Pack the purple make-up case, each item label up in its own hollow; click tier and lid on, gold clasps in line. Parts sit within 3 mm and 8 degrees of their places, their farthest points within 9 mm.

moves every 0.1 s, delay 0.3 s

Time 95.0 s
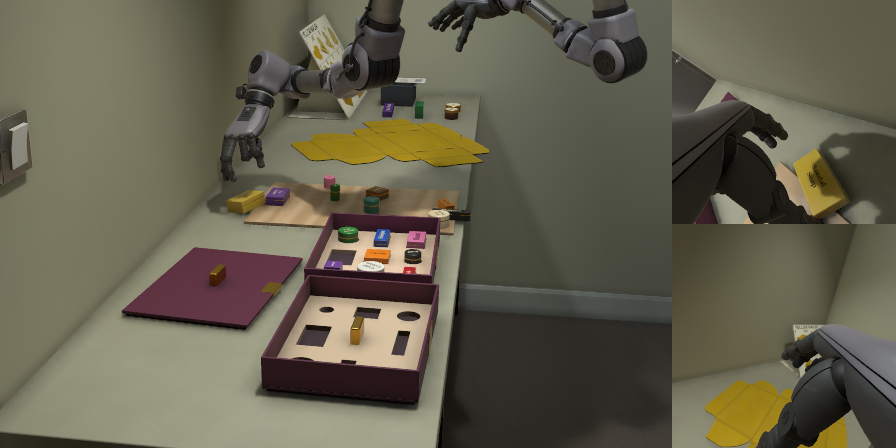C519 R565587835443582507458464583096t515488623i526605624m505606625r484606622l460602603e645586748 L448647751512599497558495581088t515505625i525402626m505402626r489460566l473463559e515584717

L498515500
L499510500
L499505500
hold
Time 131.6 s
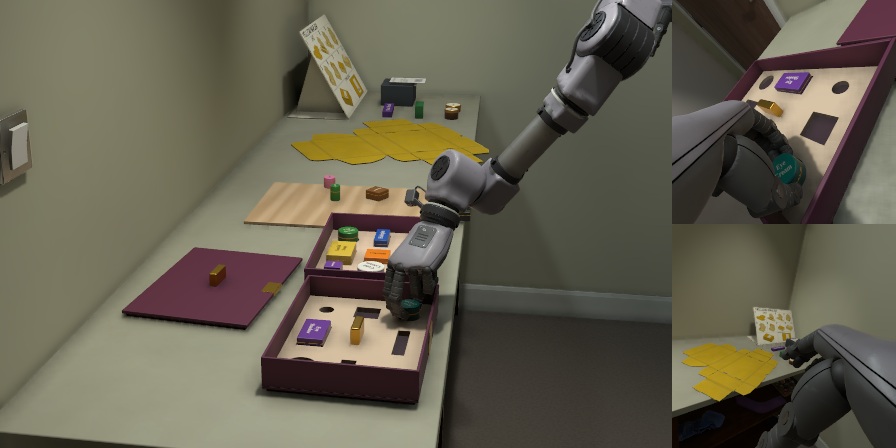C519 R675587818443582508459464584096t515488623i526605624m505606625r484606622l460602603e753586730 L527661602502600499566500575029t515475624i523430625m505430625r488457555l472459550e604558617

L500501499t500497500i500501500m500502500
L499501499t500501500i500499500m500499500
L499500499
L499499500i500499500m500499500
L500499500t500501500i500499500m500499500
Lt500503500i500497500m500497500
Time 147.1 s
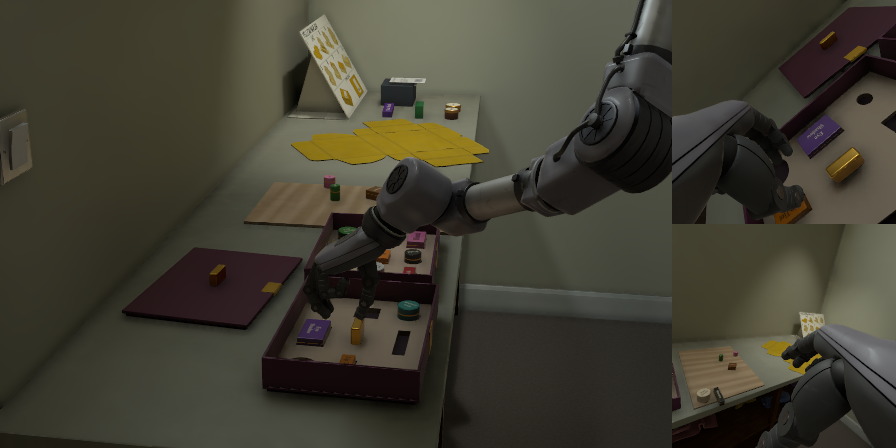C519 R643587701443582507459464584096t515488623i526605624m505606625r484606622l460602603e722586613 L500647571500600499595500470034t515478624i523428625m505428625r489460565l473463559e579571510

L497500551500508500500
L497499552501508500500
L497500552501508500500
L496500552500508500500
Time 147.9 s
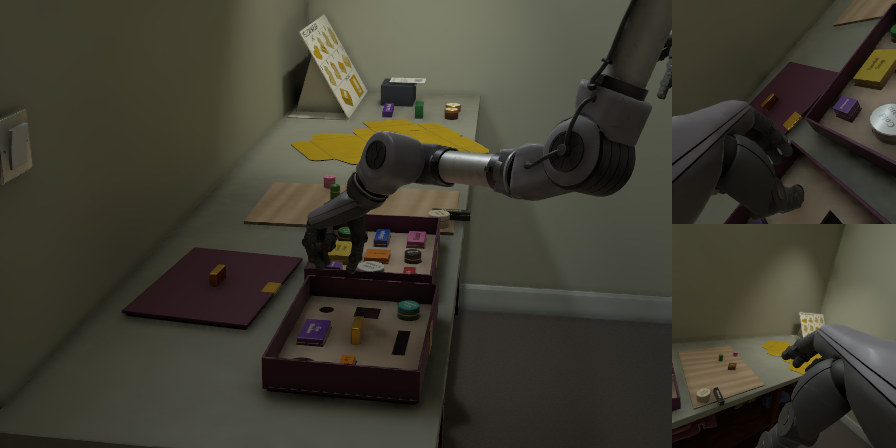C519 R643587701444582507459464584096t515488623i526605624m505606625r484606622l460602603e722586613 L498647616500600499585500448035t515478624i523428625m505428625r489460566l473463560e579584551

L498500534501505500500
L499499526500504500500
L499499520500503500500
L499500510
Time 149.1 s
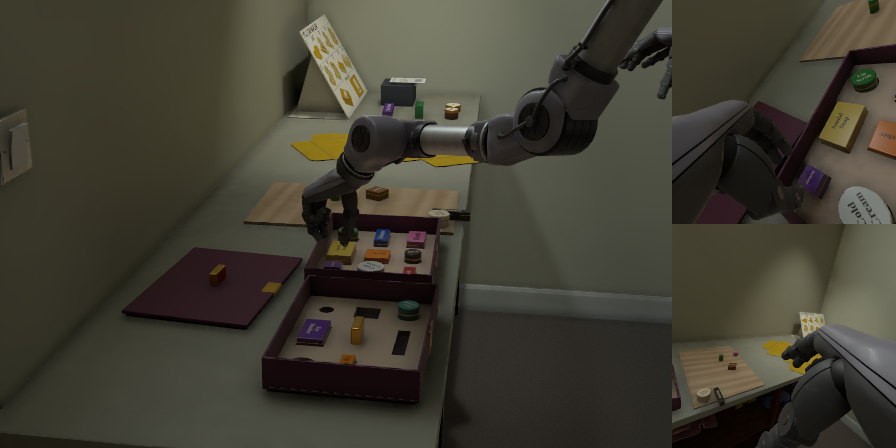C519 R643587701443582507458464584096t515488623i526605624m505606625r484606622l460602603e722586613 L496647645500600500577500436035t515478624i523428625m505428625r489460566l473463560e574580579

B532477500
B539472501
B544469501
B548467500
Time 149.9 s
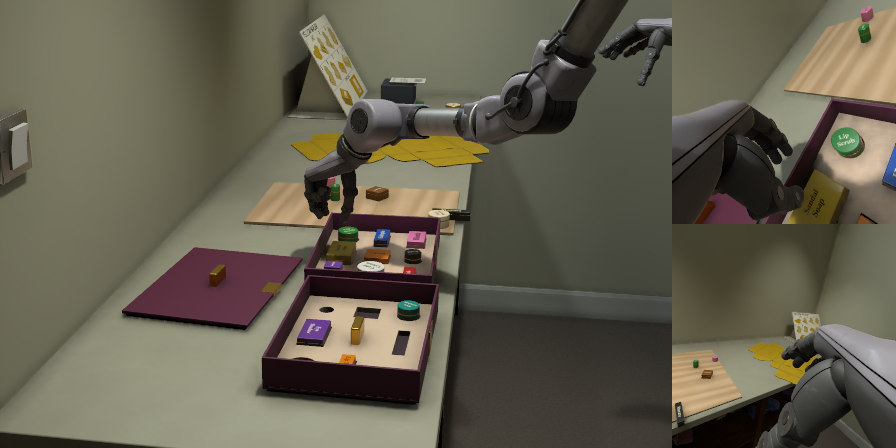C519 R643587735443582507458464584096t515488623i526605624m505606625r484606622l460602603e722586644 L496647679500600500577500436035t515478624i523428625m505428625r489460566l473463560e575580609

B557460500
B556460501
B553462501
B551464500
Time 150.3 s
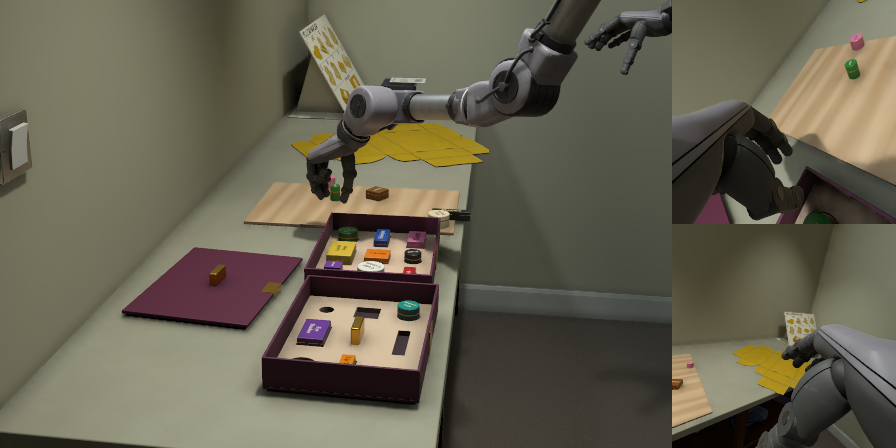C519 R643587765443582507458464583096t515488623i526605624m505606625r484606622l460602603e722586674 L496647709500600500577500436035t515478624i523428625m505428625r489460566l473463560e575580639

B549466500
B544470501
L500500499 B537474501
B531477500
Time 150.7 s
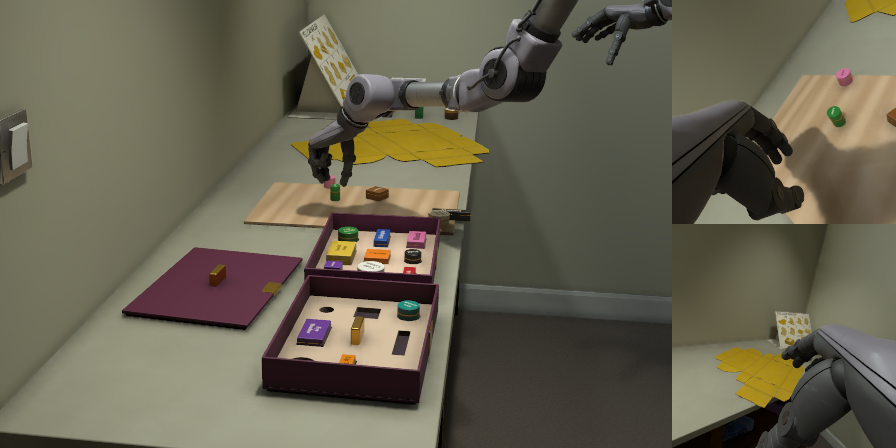C519 R643587794443582507458464583096t515488623i526605624m505606625r484606622l460602603e722586703 L496647738500600500577500436035t515478624i523428625m505428625r489460566l473463560e575580668

B526481500
B519487500
B511493500
hold
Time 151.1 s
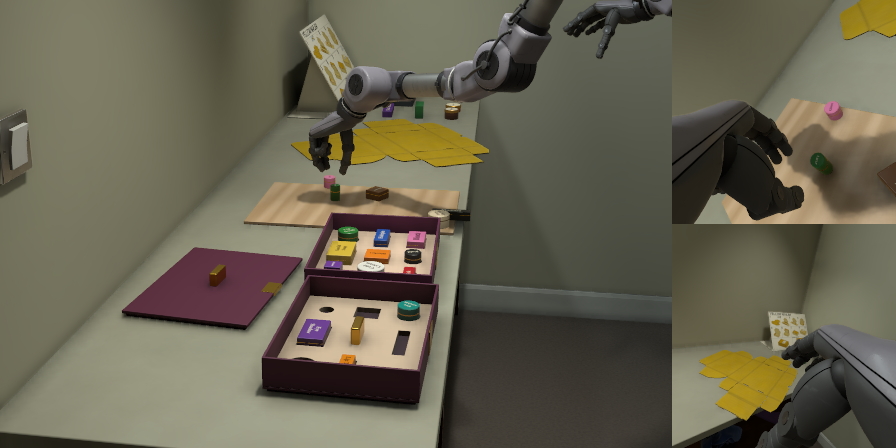C519 R643587813443582507458464583096t515488623i526605624m505606625r484606622l460602603e722586724 L496647757500600500577500436035t515478624i523428625m505428625r489460566l473463560e575580688

hold
hold
hold
hold
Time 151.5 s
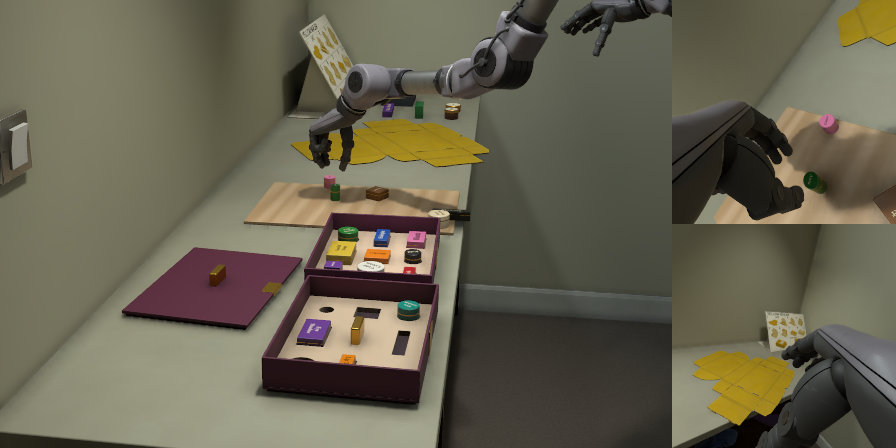C519 R643587818443582507458464583096t515488623i526605624m505606625r484606622l460602603e722586731 L496647762500600500577500436035t515478624i523428625m505428625r489460566l473463560e575580695

hold
L500501500
L501505501
L501509503
L502512504
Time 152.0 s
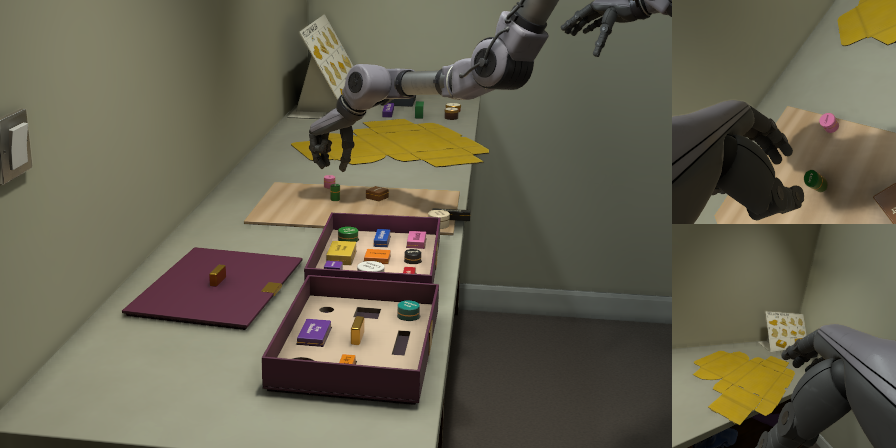C519 R643587818443582507458464583096t515488623i526605624m505606625r484606622l460602603e722586730 L496647761500600500577500436035t515478624i523428625m505428625r489460566l473463560e575580695

L501513504
L501511503
L501508502501501500500
hold
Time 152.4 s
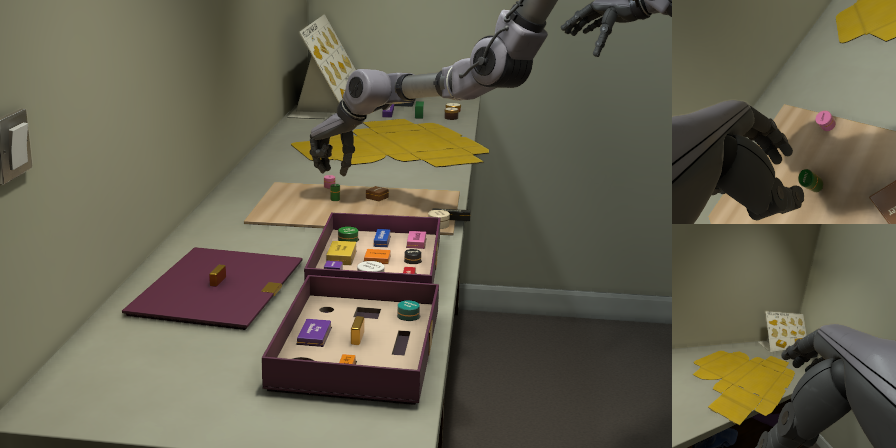C519 R643587818443582507458464583096t515488623i526605624m505606625r484606622l460602603e722586730 L497650762500600500577500436035t515478624i523428625m505428625r489460566l473463560e575579697

L500501500500500500500
hold
hold
L500505500
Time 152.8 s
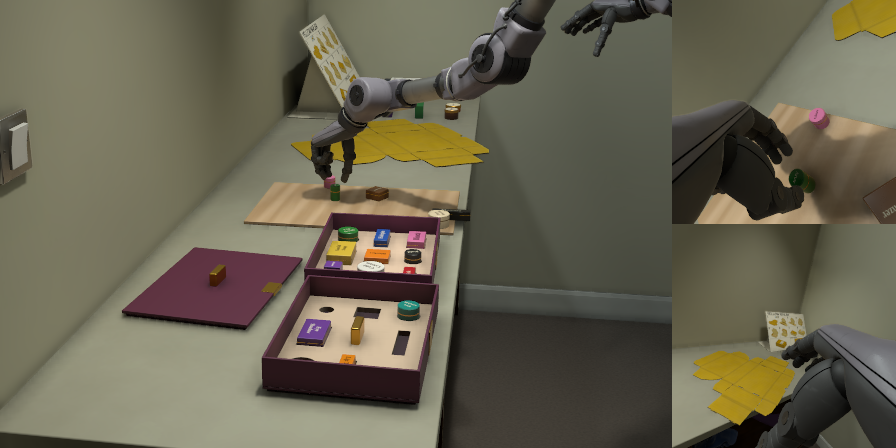C519 R643587818443582507458464583096t515488623i526605624m505606625r484606622l460602603e722586730 L497654763500600500576500435035t515478624i523428625m505428625r489460566l473463560e574578699

L500511499
L500514500
L500513500t500499500i500501500m500502500
L500509500t500495500i500505500m500506500
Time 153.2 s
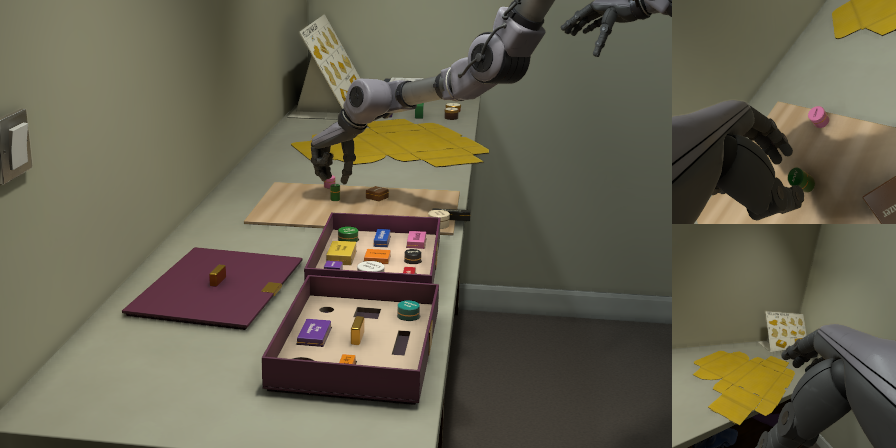C519 R643587818443582507458464583096t515488623i526605624m505606625r484606622l460602603e722586730 L497655763500600500577500436035t515478624i523428625m505428625r489460566l473463560e574578700

L500507499t500492500i499508500m500509500
Lt500489500i499510500m500505500
Lt500496500i500505500m500506500
Lt500497500i500505500m500504500
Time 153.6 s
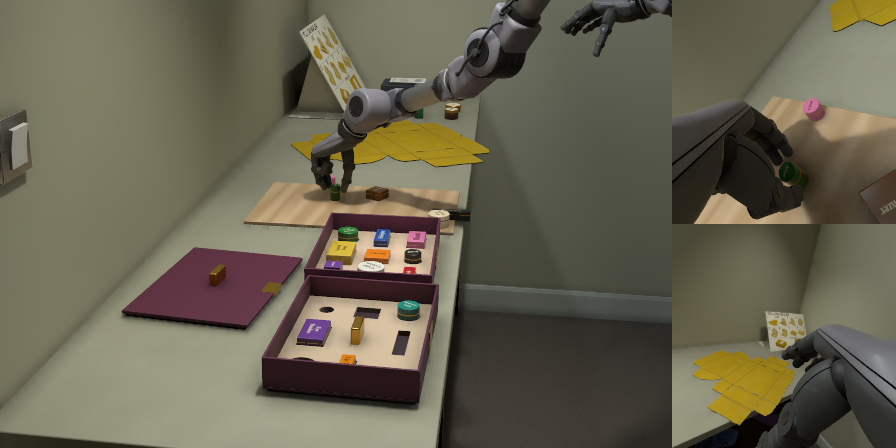C519 R643587818443582507458464583096t515488623i526605624m505606625r484606622l460602603e722586730 L497660763500600500577500436029t515476624i522431625m505432626r489460566l473463560e573576703

Li500502499m500502499
Lt501493498i500503499m500502498r500500498l500500498
Lt501491497i500503499m500502498r500500497
L500499500t501490497i500505499m500504499l500500497
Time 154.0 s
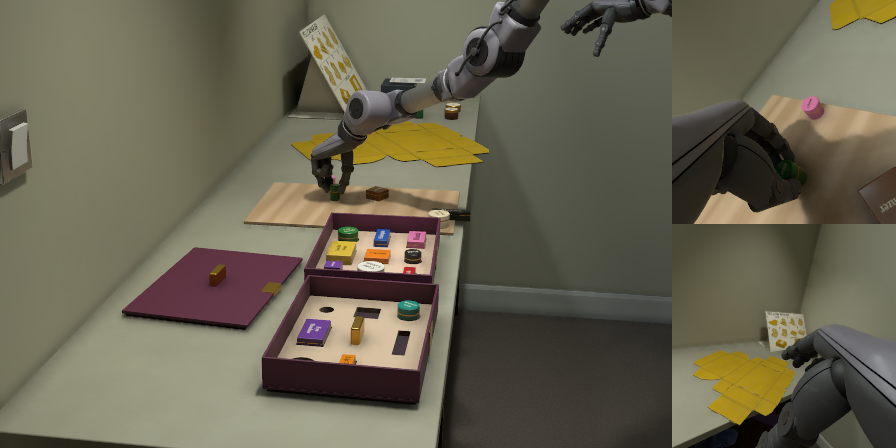C519 R643587818443582507458464583096t515488623i526605624m505606625r484606622l460602603e722586730 L497661763500600500577500436018t515470625i522437626m505438626r489460566l473463560e572576703

L500492500t501492498r500500497
L500483500r500500497l500500498
L500473500l500500498
L500466496500499500500r500500497l500500498
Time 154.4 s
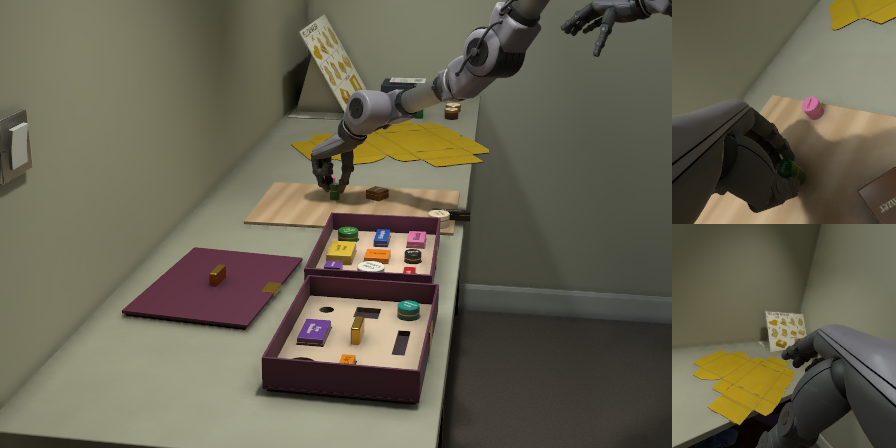C519 R643587818443582507458464583096t515488623i526605624m505606625r484606622l460602603e722586730 L497660763500600500577500436015t515468624i522437625m505438625r489460563l473463557e572576703

L499469479500494500500
L499477460500489500500t501490497i500506498r500499497l500499498
L500488448500485500500t501489497i499507498m500505498l500499498
L499496444500484500500t501488497l500499498
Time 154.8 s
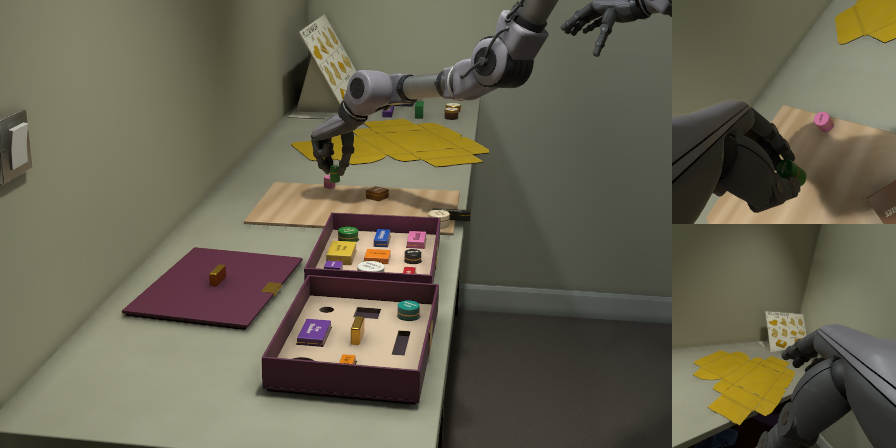C519 R643587818443582507458464583096t515488623i526605624m505606625r484606622l460602603e722586730 L497648762500600500578500437015t515469624i522437625m505439625r489460559l473463555e575579697

L498500443500484499500r500499499l500499498
L498501442500483500500
L499500442499483500500t501491497m500504498r500499499l500499499
L500501443499484500500t500492498i500506498m500503499r500498499l500499499
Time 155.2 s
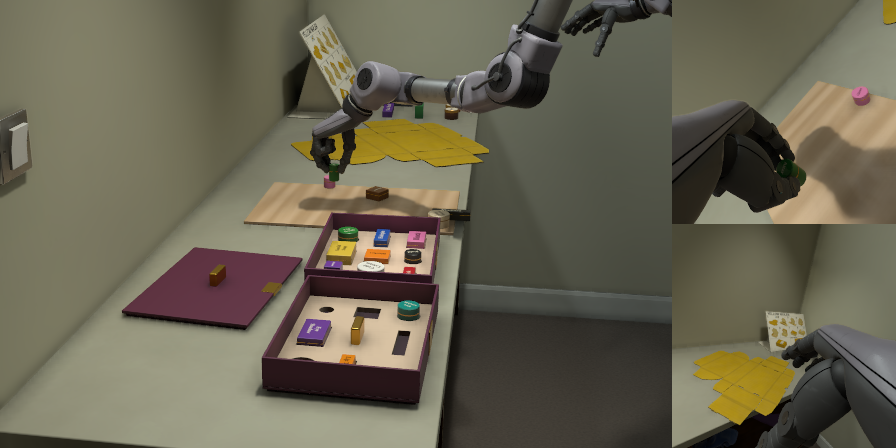C519 R643587818443582507458464583096t515488623i526605624m505606625r484606622l460602603e722586731 L497643740500600500589500455015t515468624i522437625m505439625r488459557l473462552e579584678

L499500444500484500500t501491497
L499500444500484500500t501491498
L499500443500483500500t501492498i500505499
L499500443500483500500
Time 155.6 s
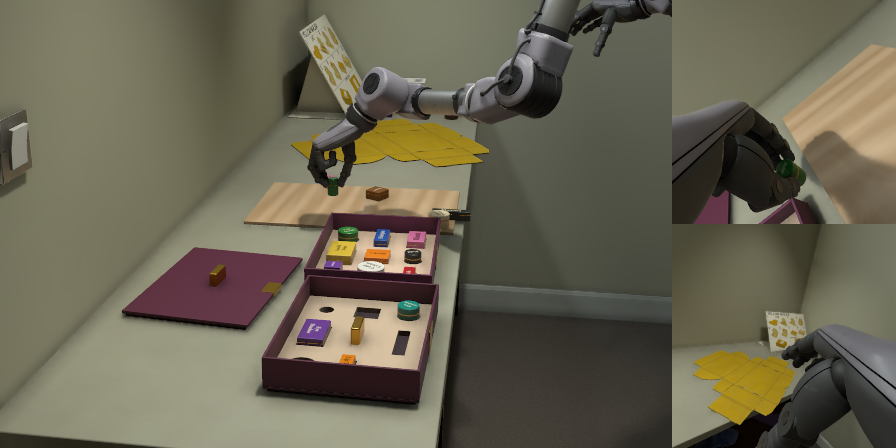C519 R643587818443582507458464583096t515488623i526605624m505606625r484606622l460602603e722586731 L496643715500600500598500478015t515469624i522438625m505439625r488457556l472460551e580583657

L499500444500484500500
L499501442500484500500
L499501443500483500500
L499500444500483500500
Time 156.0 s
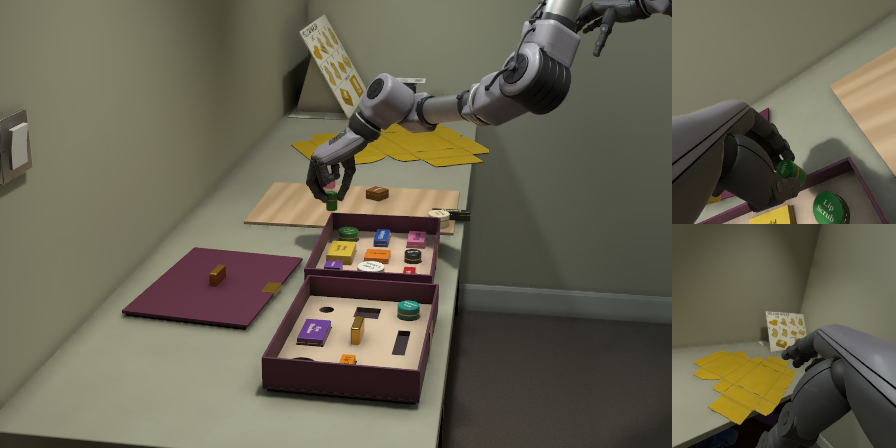C519 R643587818443582507458464583096t515488623i526605624m505606625r484606622l460602603e722586731 L495643691499600501600501503015t515469624i522437626m505439625r488457555l472460551e579577638

L499499444499484500500
L499500442499484500500
L499500444500484500500
L499500445500483500500
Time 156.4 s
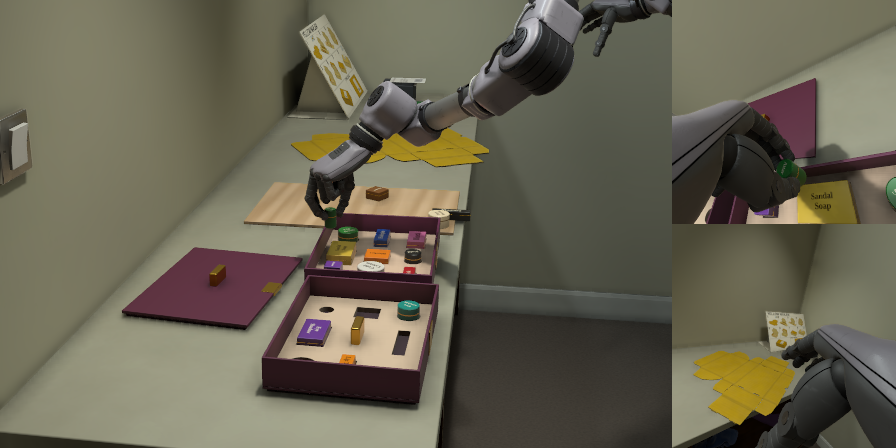C519 R643587818443582507458464583096t515488623i526605624m505606625r484606622l460602603e722586731 L495643666499600501596501527015t515469624i522437626m505439625r488457555l472460551e575565622

L499500443500483500500
L499500443500484500500
L499500443499484500500
L499501446499484500500
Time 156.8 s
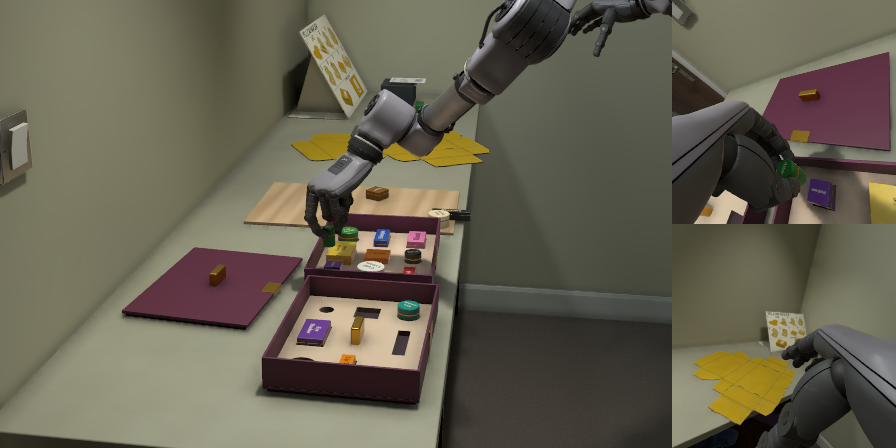C519 R643587818443582507458464583096t515488623i526605624m505606625r484606622l460602603e722586731 L494643642499600500587501550015t515469624i522437626m505439625r488457555l472460551e570551611

L499507449500485500500
L499513457500488500500
L500520474499492500500
L500524490t501490497i500507498
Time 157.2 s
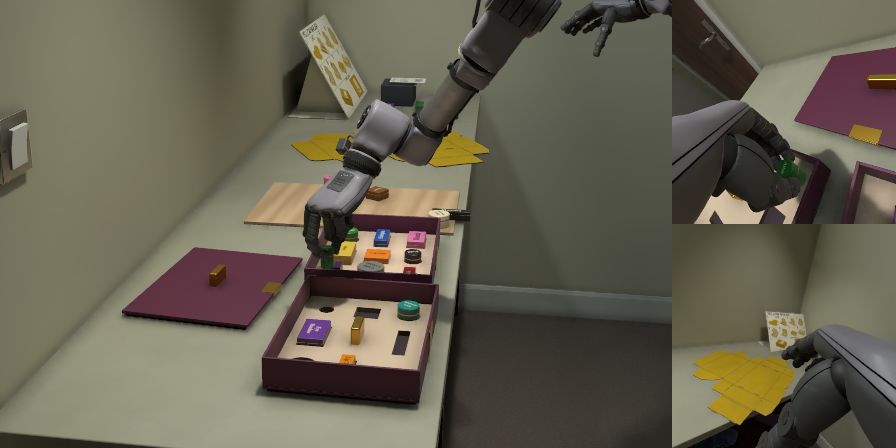C519 R643587818443582507458464583096t515488623i526605624m505606625r484606622l460602603e722586731 L494644618499600500572501569015t515469624i522437626m505439625r488457555l472460551e566540607

L501523499500499500500t501489497m500504499
L501516501t501488496i499508497
L500509500t501490498i500507498
L500505501t501492498i500506498m500503499
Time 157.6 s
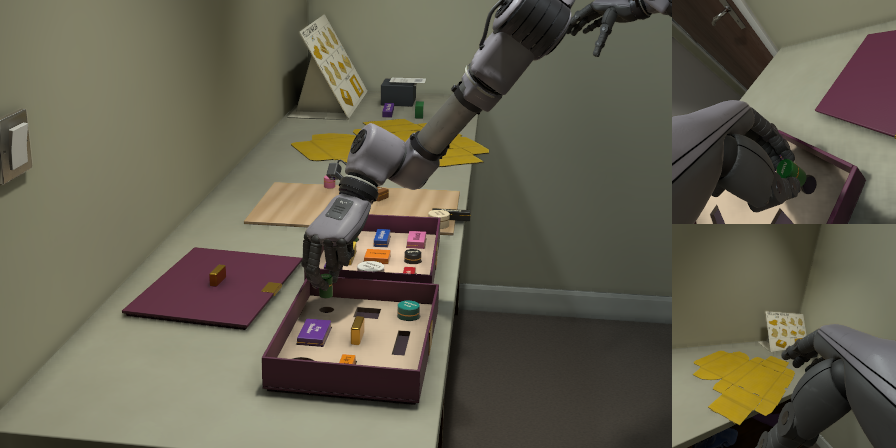C519 R643587818443582507458464583096t515488623i526605624m505606625r484606622l460602603e722586730 L493653608499600500565501576015t515468624i522438626m505439625r488457556l472460551e570549610

L500503501
Lm500502499
hold
hold
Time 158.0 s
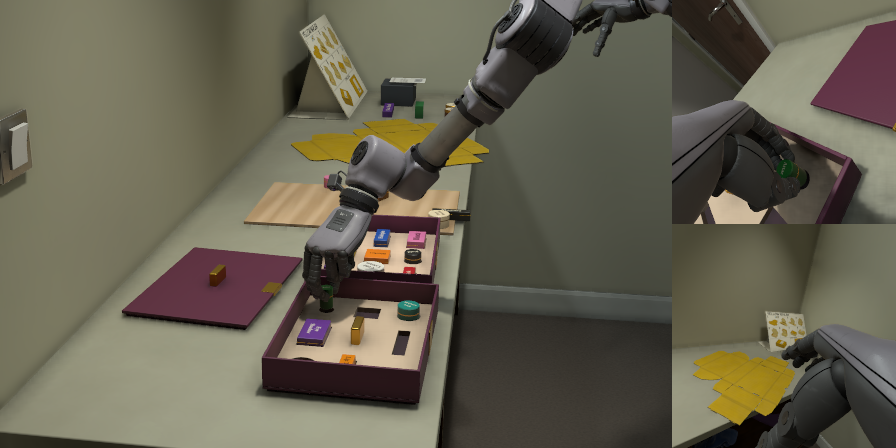C519 R643587818443582507458464583096t515488623i526605624m505606625r484606622l460602603e722586730 L494656608499600500565501576015t515469624i522438625m505439625r488457556l472460551e572555614

L500500500
L500502500499500500500
L500504500
L500505500
L500505500
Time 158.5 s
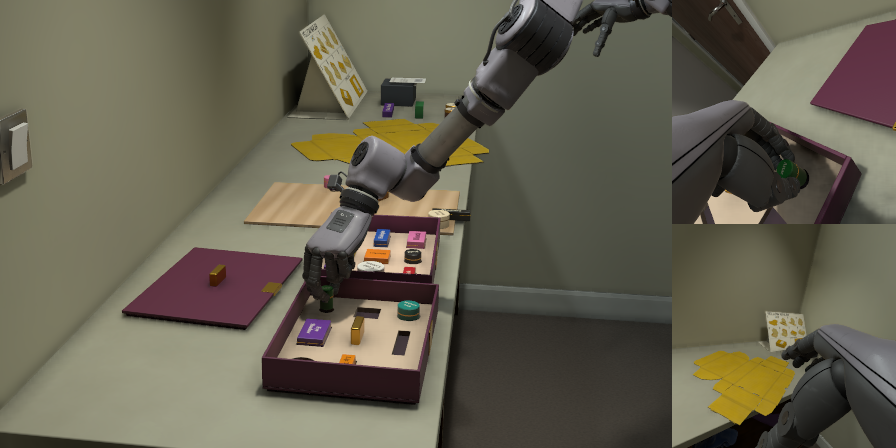C519 R643587818443582507458464583096t515488623i526605624m505606625r484606622l460602603e722586730 L494657608499600500565501576015t515469624i522438625m505439625r488457556l472460551e572556614

L500505500
L500504501
hold
L500500499
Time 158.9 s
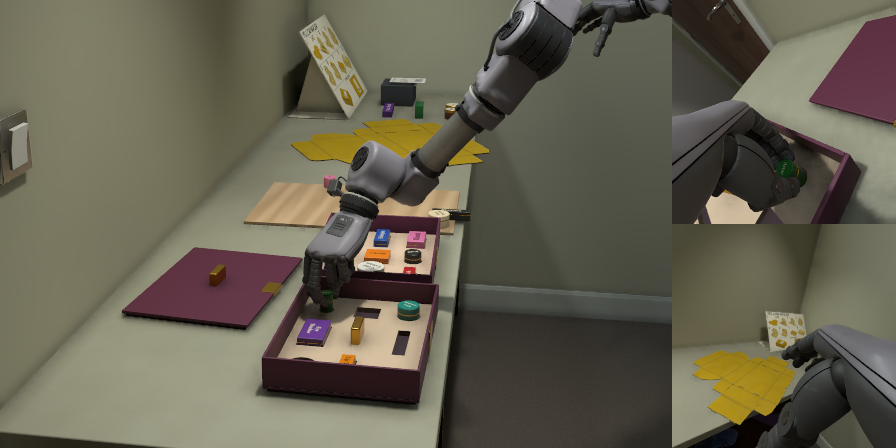C519 R643587818443582507458464583096t515488623i526605624m505606625r484606622l460602603e722586730 L494659608499600499565501576015t515469624i522438625m505439625r488457556l472460551e573558616

hold
hold
hold
Lt501494498i500504499
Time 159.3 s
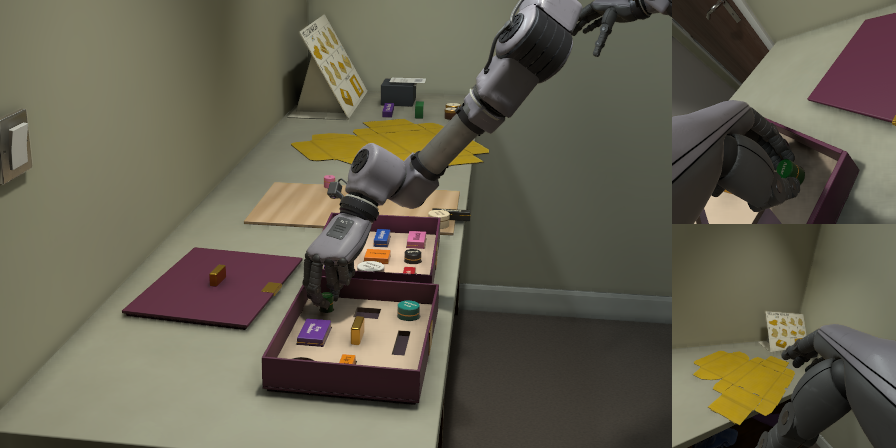C519 R643587818443582507458464583096t515488623i526605624m505606625r484606622l460602603e722586730 L494660608499600499565501576015t515469624i522438625m505439625r488457556l472460551e573559617

L500501499t500498500i500501500m500501500
L500500499t500501500i500499500m500499500
L500499500
Lt500501500i500499500m500499500
Li500499500m500499500
Lt500503500i500497500m500497500
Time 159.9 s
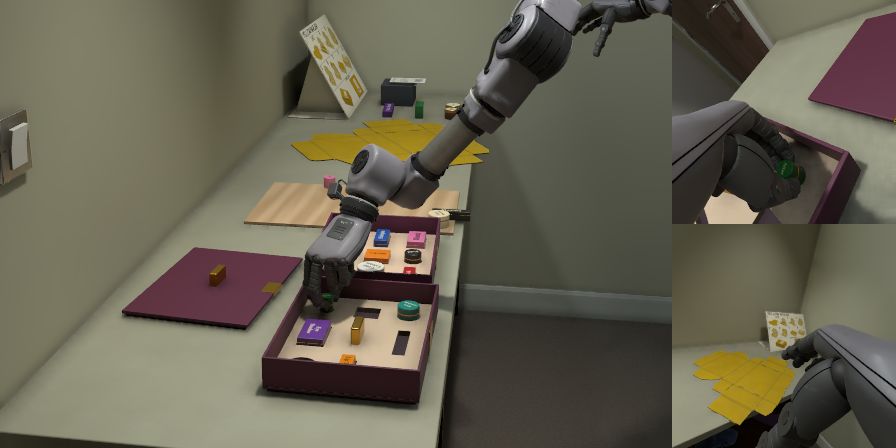C519 R643587818443582507458464583096t515488623i526605624m505606625r484606622l460602603e722586730 L494660608499600499565501576017t514470624i522437626m505438626r488457556l472460551e573559617

Lt500506500i501494500m500492500r500501503l500501502
Lm500493500r500501505l501502505
L500498500r500501505l501502507
L500492500t501501500r500501505
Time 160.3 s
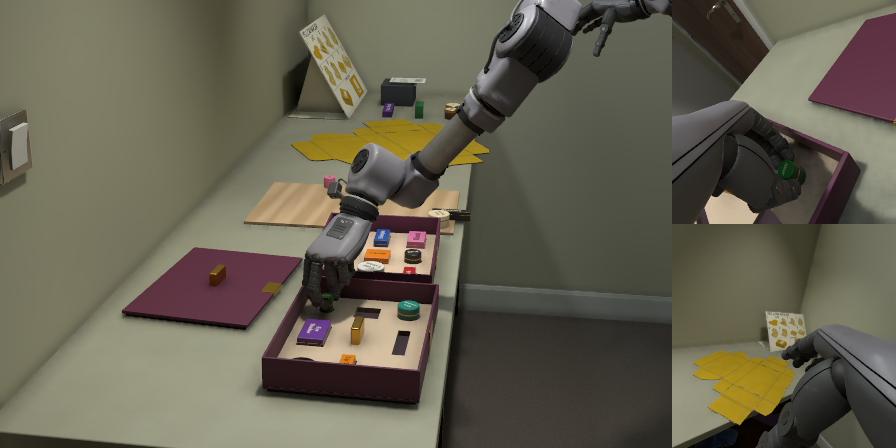C519 R643587818443582507458464583096t515488623i526605624m505606625r484606622l460602603e722586730 L494659608499600499565501576020t514471624i522435626m505437626r488457556l472460551e573559617

L500484501500501500500r500501505l500500504
L500477508500503500500t501504500i500496500m500496500r500501504l500500502
L502475518500505500500t500507500i501493500m500493500r500502503
L506482533500509500500t500509500i501491500m500491500r500501502l500500501
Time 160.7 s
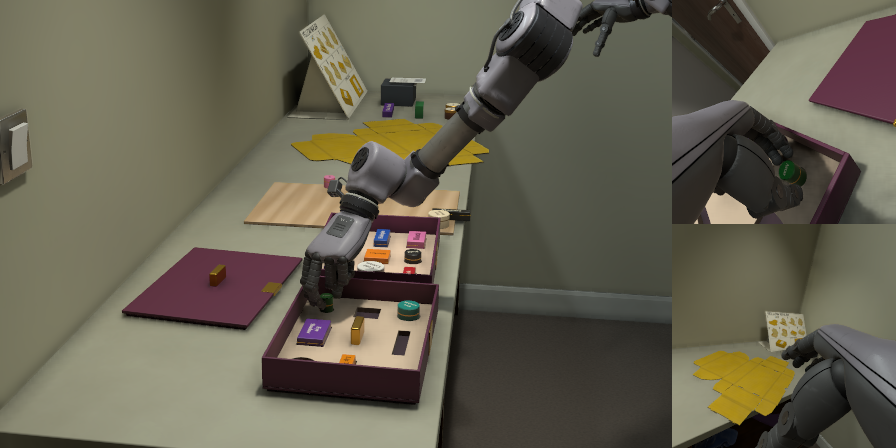C519 R643587818443582507458464583096t515488623i526605624m505606625r484606622l460602603e722586730 L494658608499600499565501576031t514476624i523430626m505430626r488458561l473462557e573558616

L508489547500513499500
L509496553501514499500
L509499555501515500500
L510501555501516500500
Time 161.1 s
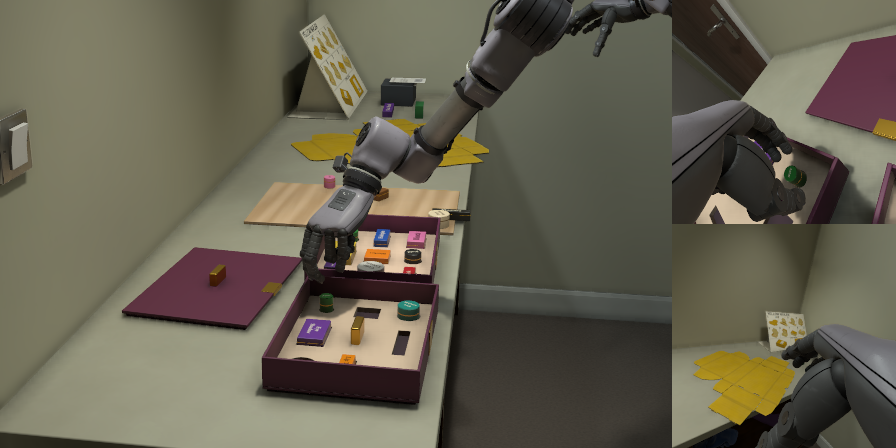C519 R643587818443582507458464583096t515488623i526605624m505606625r484606622l460602603e722586730 L495649615498600499571502570044t515482624i523424626m505424626r489460566l473462559e571547609

L509501555500515500500
L508500554500515500500
L509500555501515499500
L509501555501515499500
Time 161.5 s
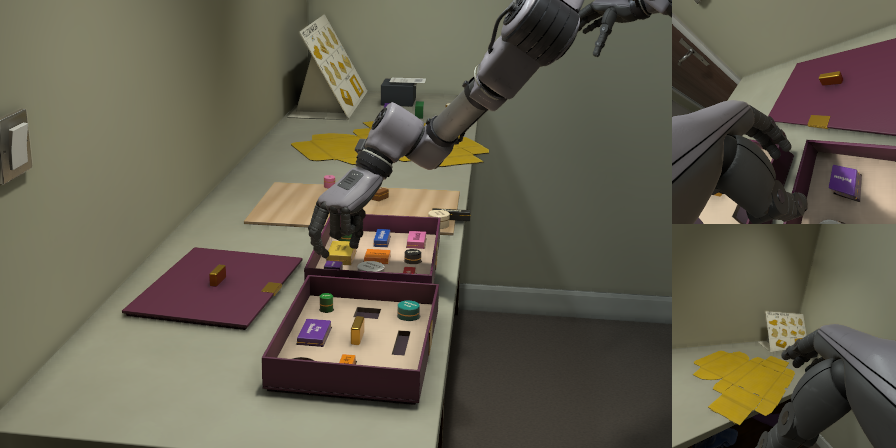C519 R643587818443582507458464583096t515488623i526605624m505606625r484606622l460602603e722586730 L499648639499600500585501553050t515486624i523421626m505420626r489460566l473462560e574553611

L509500555500515500500
L509500554500516500500
L509500554501516500500
L508500554501515500500
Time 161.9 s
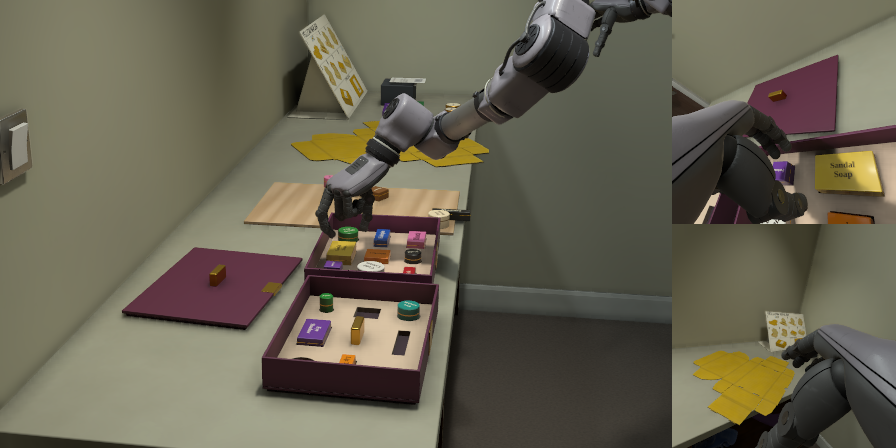C519 R643587818443582507458464583096t515488623i526605624m505606625r484606622l460602603e722586730 L503648662499600500594501533050t515486624i523421626m505420626r489460566l473462560e581565619

L509500555500515500500
L509500555500515500500
L509500555500515500500
L509501554501515499500
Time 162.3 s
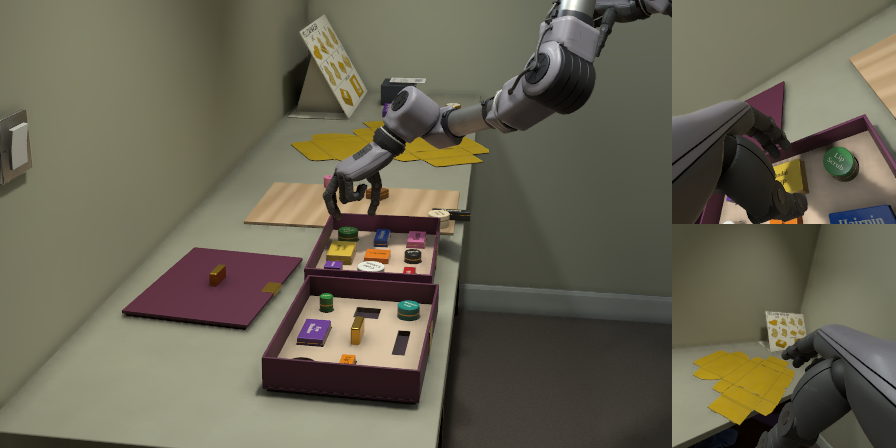C519 R643587818443582507458464583096t515488623i526605624m505606625r484606622l460602603e722586730 L507648685499600500599501510050t515486624i523421626m505420626r489460566l473462560e587576632

L509500553501515499500
L509500553500515500500
L509500555500516500500
L509500554500515500500
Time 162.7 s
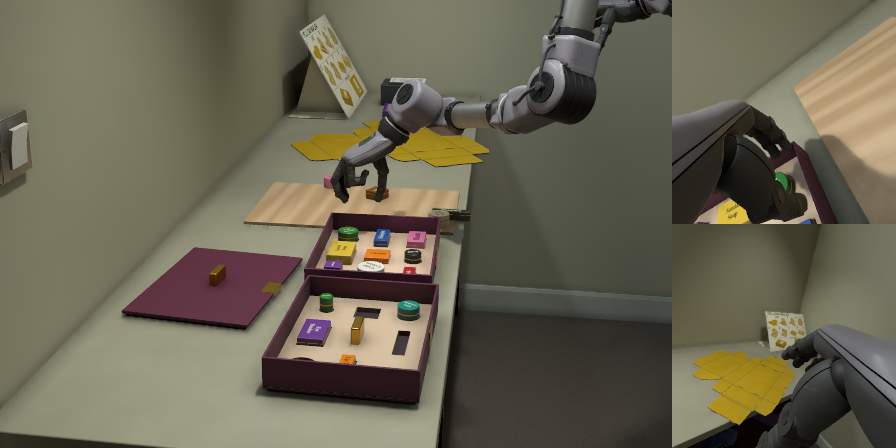C519 R643587818444582507458464583096t515488623i526605624m505606625r484606622l460602603e722586730 L511648709500600500599500488050t515486624i523420626m505420626r489460566l473462560e592584649

L508500554500515500500
L509500554501515500500
L509500553501515500500
L508502548500513499500
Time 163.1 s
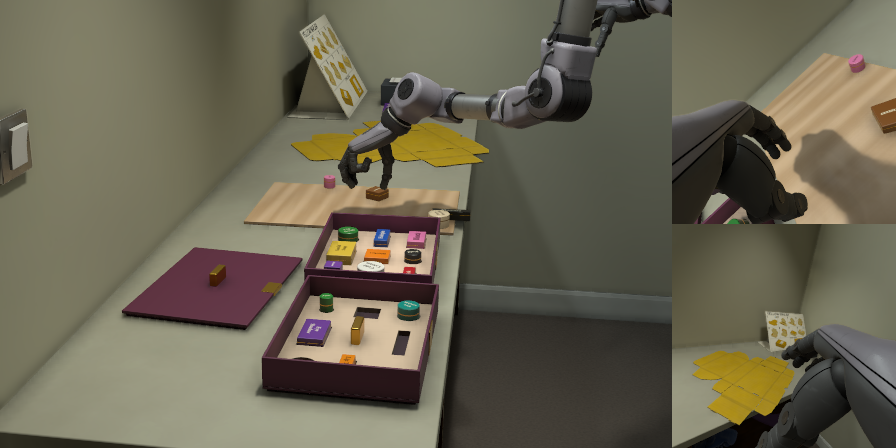C519 R643587818443582507458464583096t515488623i526605624m505606625r484606622l460602603e722586730 L515648732500600500594500466050t515486624i523420626m505420626r489460566l473462560e595588667

L507505544500512499500
L505510535500510500500
L504515524501507500500
L503516512501503500500
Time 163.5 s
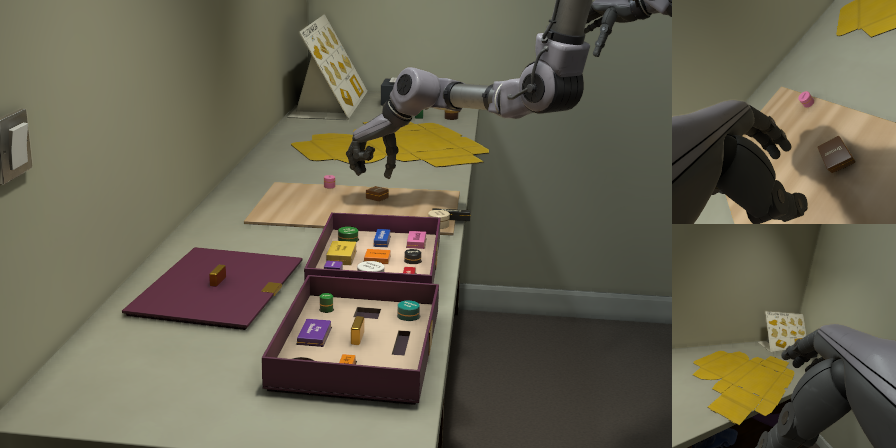C519 R643587818443582507458464583096t515488623i526605624m505606625r484606622l460602603e722586730 L519648755500600500584500446050t515486624i523420626m505420626r489460566l473462560e596588685

L501513503
L500508500
hold
hold
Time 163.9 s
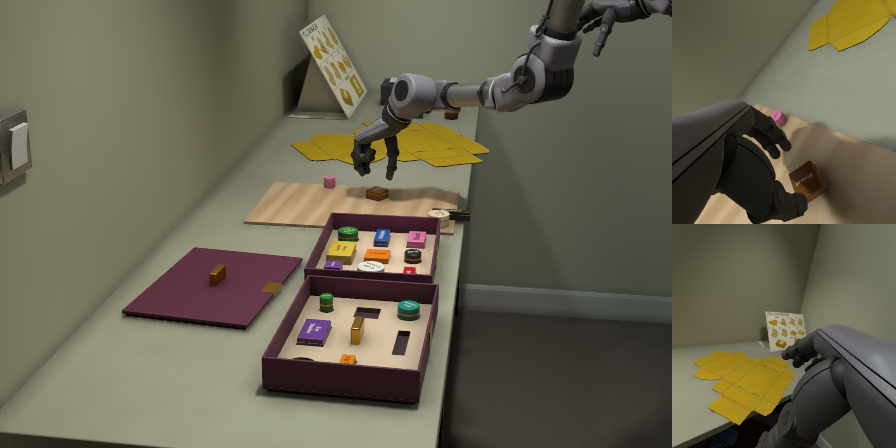C519 R643587818443582507458464583096t515488623i526605624m505606625r484606622l460602603e722586730 L521653766500600500578500438050t515486624i523420626m505420626r489460566l473462560e594585694

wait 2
L500501500
L500506500500501500500
L501511500
L501513500
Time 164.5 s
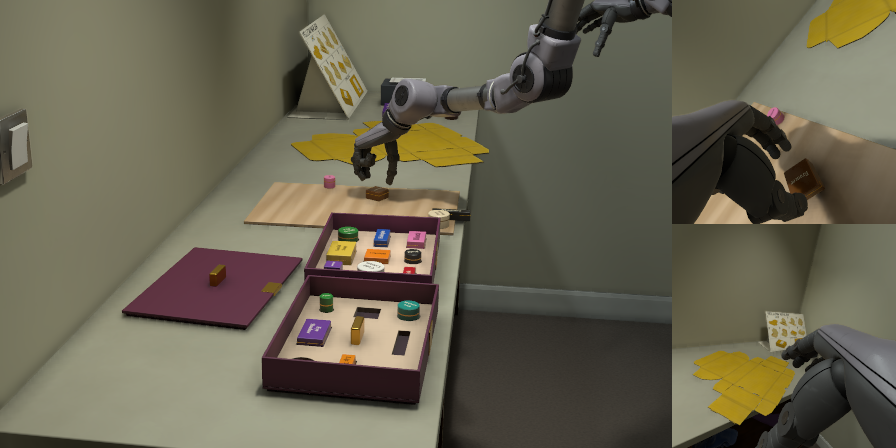C519 R643587818443582507458464583096t515488623i526605624m505606625r484606622l460602603e722586730 L521655766500600500578500438050t515486624i523420626m505420626r489460566l473462560e594585695

L500513500t500497500i500502500m500502500
L500510500t500494500i499505500m500506500
L500506500t500490500i499509500m500509500
L500503500t500495500i499505500m500506500
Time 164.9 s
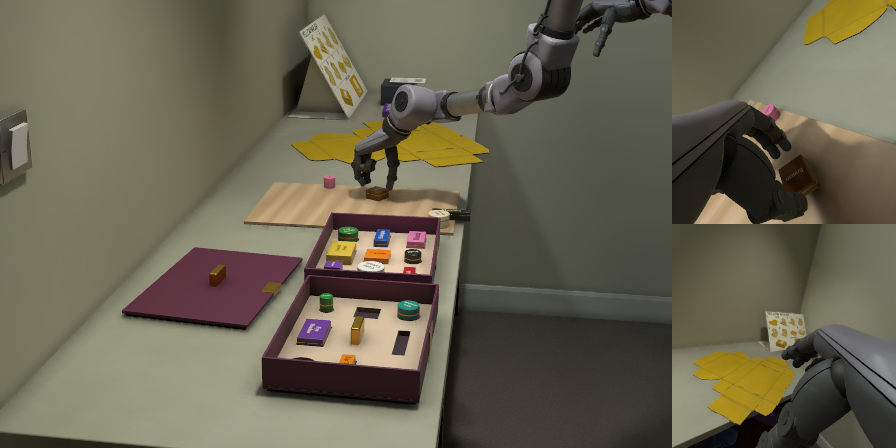C519 R643587818443582507458464583096t515488623i526605624m505606625r484606622l460602603e722586730 L521659766500600500578500437050t515486624i523420626m505420626r489460566l473462560e593585695

Lt500496500i499506500m500506500
Lt500499499i500502499m500502499
Lt500493498i500504499m500503498r500500498l500500499
Lt501488497i500505499m500505498r500500497l500500497
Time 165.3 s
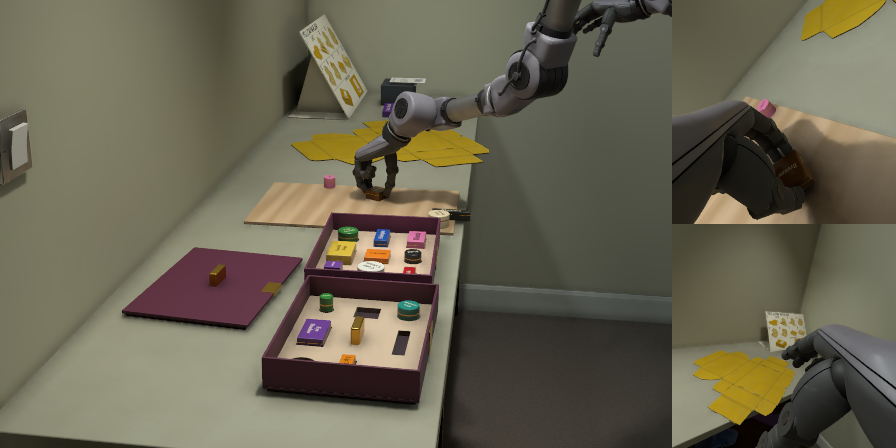C519 R643587818443582507458464583096t515488623i526605624m505606625r484606622l460602603e722586730 L521662766500600500578500437036t515479625i523427626m505427626r489460566l473462560e592584697

Lt501486497
L500499500i500506499m500506499r500500497
L500493500t501488498i499507499r500500497l500500498
L500484500l500500498
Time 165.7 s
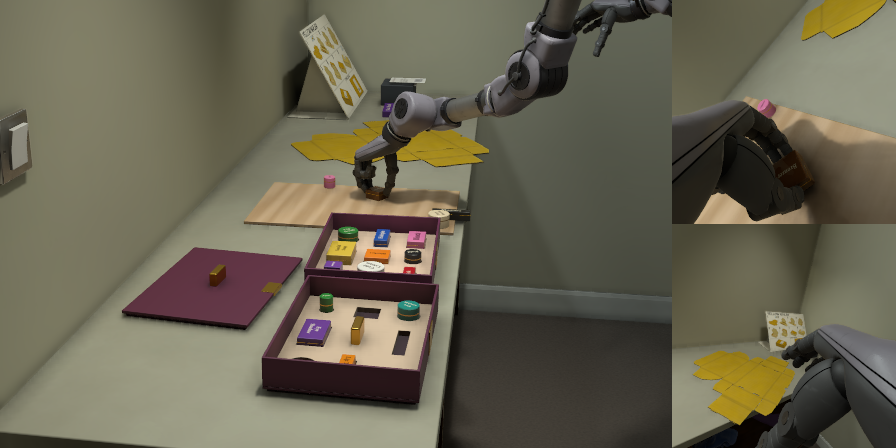C519 R643587818443582507458464583096t515488623i526605624m505606625r484606622l460602603e722586730 L521662766500600500578500437034t515478624i523429625m505429625r489460565l473462559e592584697

L500474501r500500497l500500498
L500468497499499500500m500506498l500500498
L499469482499493500500
L498474465500487500500r500499497l500499498
